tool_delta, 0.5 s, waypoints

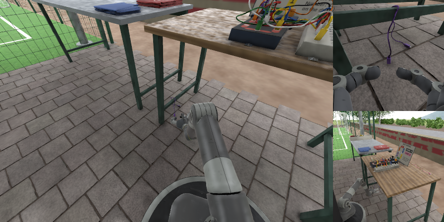R 103 869 768, -25 37 89, 96 0 27, 29, tips 0 -27 158, 30 125 157, 0 25 160, -30 123 158. Base. Head 17 46. Camera 969, 0 72 70, 100 0 0

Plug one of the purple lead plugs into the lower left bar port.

R470505624490462497499t500500500i500500500m500500500r500503497 B500500500
